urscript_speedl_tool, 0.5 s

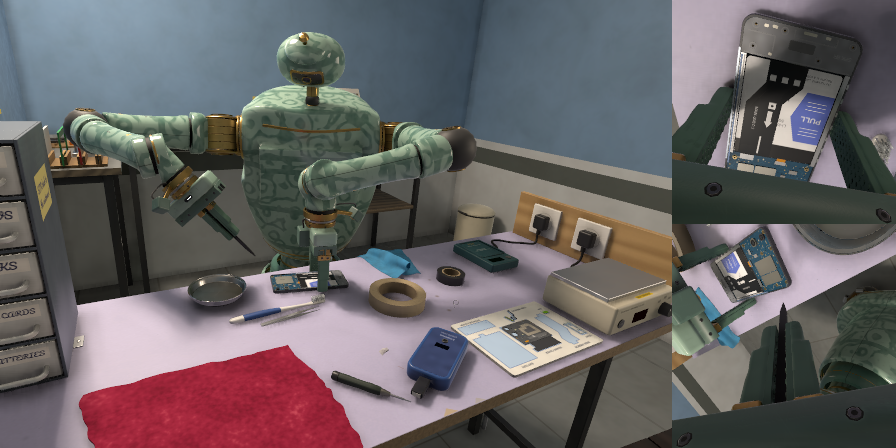R -203 313 786, 67 74 6, -74 67 2, 5. L -18 405 782, 0 100 -1, 25 -1 -97, 74. Base. Camera 419, 2 34 94, 100 -5 0

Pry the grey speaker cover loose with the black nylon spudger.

speedl(in_tool([0.000, 0.000, 0.000, 0.00, 0.00, 0.00]), a=5) # right
rq_move(255) # right
speedl(in_tool([0.002, -0.001, 0.002, 0.00, 0.00, 0.00]), a=5) # left
rq_move(52) # left
set_base([0.000, 0.000, 0.000])
